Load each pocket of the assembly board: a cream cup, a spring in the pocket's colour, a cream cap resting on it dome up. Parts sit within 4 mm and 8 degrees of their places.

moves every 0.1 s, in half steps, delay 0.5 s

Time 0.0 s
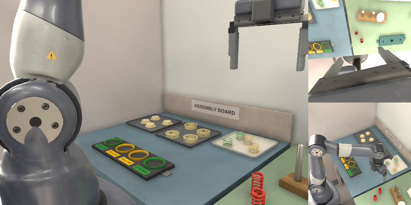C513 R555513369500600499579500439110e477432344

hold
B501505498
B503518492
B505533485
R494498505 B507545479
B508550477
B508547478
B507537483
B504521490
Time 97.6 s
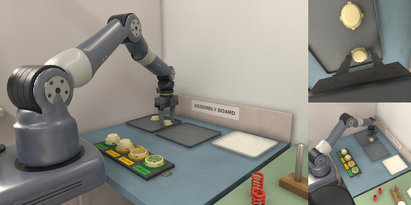C513 R513589523500600500576500565057e476484462

hold
hold
hold
R498478496
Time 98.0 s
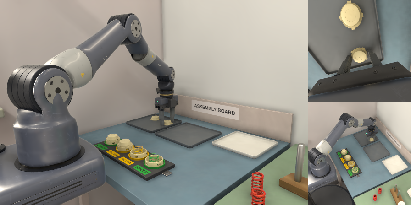C513 R513589523500600500576500565047e476484462

R496458489
R487452459
R478460426
R471470405
R469482398
R469488398
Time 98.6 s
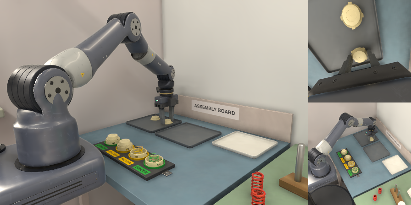C513 R513585522500600500576500565047e475481461

R468490397
R468490397
R468490397
R466490396
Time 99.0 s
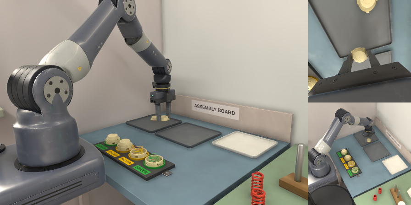C513 R507579504500600500576500565047e472464451

R468492397
R469492398
R468492397
R468492397
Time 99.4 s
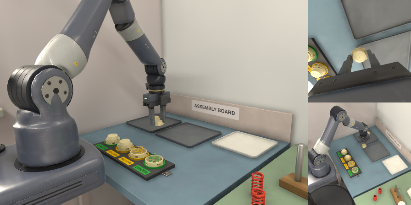C513 R500577482500600500576500565047e468452439

R468492400
R470498404
R472504413
R482508439
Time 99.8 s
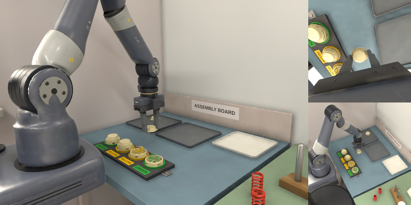C513 R493575460500600500576500565047e465443427

R491508467
R496508486
R499506494
hold
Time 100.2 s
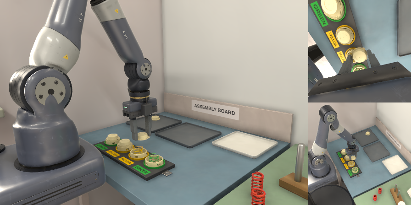C513 R486575439500600500576500565047e462438417

hold
hold
hold
hold
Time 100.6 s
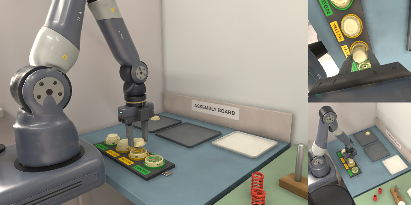C513 R485577435500600500576500565047e463438416

R500500500
R499500502
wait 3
R500508497
R497516497
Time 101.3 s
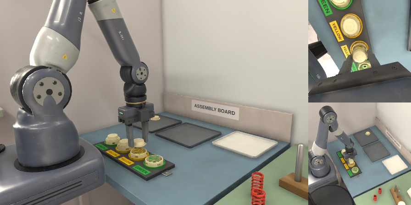C513 R485577435500600500576500565047e463438416

R498520499
R498522499
R501516498
R501512498
hold
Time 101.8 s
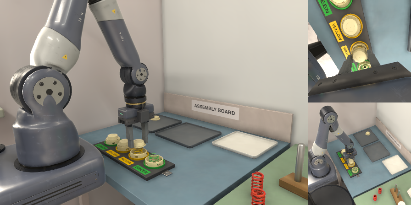C513 R484579435500600500576500565047e464439418

hold
hold
R498498499500500500510
hold
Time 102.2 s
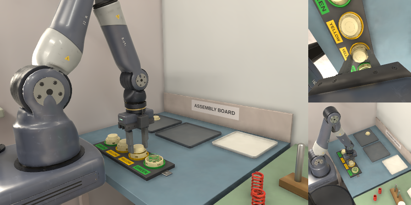C513 R484582435500600500576500565047e468442421

hold
hold
R500488500
R500468503
R503458528500502500500
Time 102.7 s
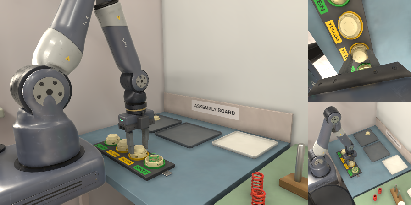C513 R484583435500600500576500565053e468442421

R508466566500508500500
R513480595500516500500
R514494604500524500500
R513502608502528501500
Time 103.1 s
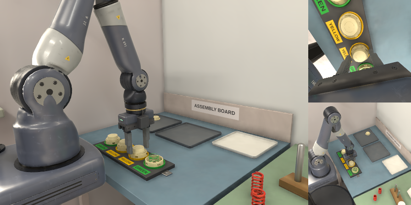C513 R484581435500600500576500565057e465440419

R515504609502530501500
R514504607502530501500
R513504608502530501500
R515504609501530498500
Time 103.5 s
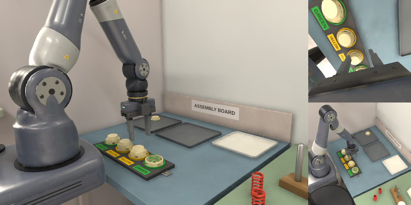C513 R487575451500600499581500559057e461441424

R514504607501528498500
R514506607502528501500
R514506607502528501500
R514504607501528498500
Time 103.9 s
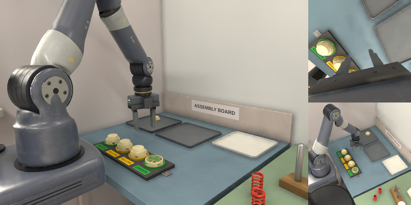C513 R490576474500600500592500539057e463448437

R514502607501528498500
R516504608502530501500
R514504607502530501500
R514508607503528500500
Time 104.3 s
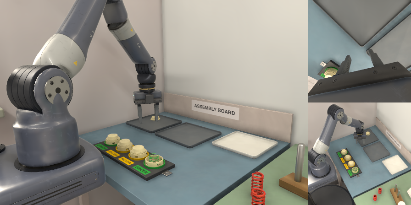C513 R493577498500600499598500518057e465458449

R514510601503528500500
R512514581501526498500
R507514549501520498500
R504508524503512500500
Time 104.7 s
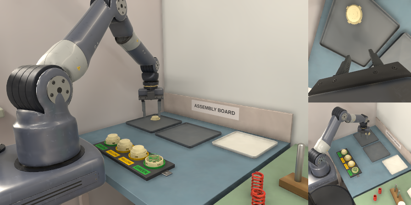C513 R496578522500600499600500496057e466473461

R504504508
hold
hold
hold
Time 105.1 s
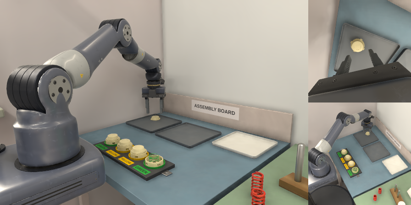C513 R499582542500600499597500476057e467492470

hold
hold
hold
R500496497
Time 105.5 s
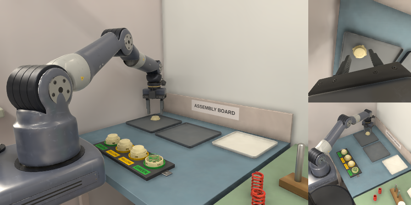C513 R499583544500600500596500473057e467494471

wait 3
R500508497
R500518497
R500524497
R500524497
R500518497
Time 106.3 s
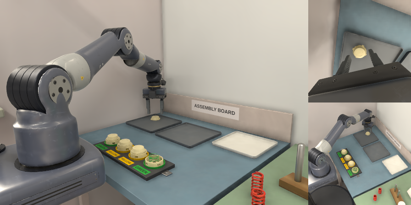C513 R499583544500600500596500473057e467494471

R500510497
R500504497
hold
hold
